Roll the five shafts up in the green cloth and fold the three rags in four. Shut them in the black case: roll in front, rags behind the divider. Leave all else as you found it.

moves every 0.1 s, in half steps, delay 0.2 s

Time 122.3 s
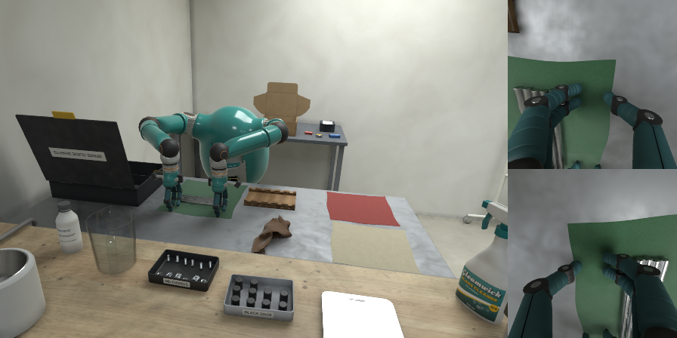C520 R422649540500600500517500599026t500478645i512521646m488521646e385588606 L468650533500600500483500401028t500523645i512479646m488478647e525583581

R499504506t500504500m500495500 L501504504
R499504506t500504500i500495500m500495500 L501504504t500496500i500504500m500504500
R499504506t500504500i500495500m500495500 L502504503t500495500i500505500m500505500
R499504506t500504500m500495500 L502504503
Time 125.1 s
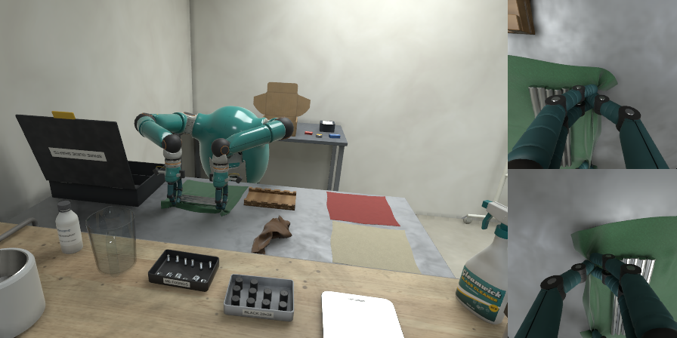C520 R422646545499600495517505598000t500494646i512505647m488504648e380584608 L469647537499600495483495402000t500499644i512499646m488500646e530578583

hold
hold
L500500500
hold
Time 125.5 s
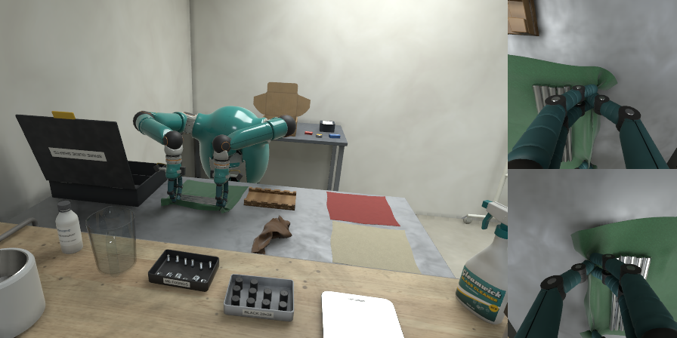C520 R422644545498600492517509598000t500494646i512505647m488504648e378582609 L469644537498600492483492402000t500499644i512499646m488500646e532576583

R500500500
R501496504496500501500 L501496504496500501500
R502492509493500501500 L502492509491500502500
R501488512488502501500 L503488510488500501500
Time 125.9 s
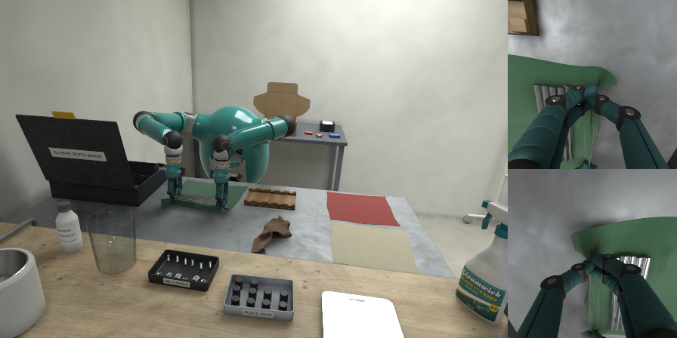C520 R422644545498600491517509598000t500494646i512505647m488504648e378582610 L469644537498600492483491402000t500499644i512499646m488500646e533575583

R503488513488502501500 L501488512488500501500
R502488516488500501500 L503488513488500501500
R502490516488500501500 L501490514488500501500
R502492516488500501500 L502492516488500501500
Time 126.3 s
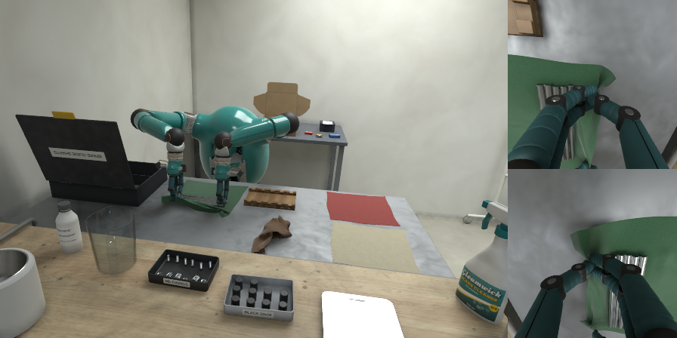C520 R423641548497599483517517597000t500494646i512505647m488504648e374579613 L470642539497599483483483403000t500499643i512499646m488500646e537572585

R502494516490500503500 L504494518490500503500t500506502i500497501m500496501
R502494516490500503500 L504496518490500503500
R504494518488500501500 L504496518488500501500i500497501
R504496518488500501500 L502498519488500501500
